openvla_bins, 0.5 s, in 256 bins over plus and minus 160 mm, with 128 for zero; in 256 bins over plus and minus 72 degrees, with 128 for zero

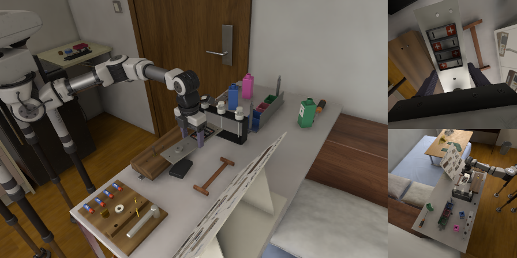R -4 37 907, 9 80 59, 69 38 -61, 71. Base. Camera 679, -7 -81 -59

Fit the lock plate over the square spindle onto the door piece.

57 111 168 126 118 121 142 128 128 128
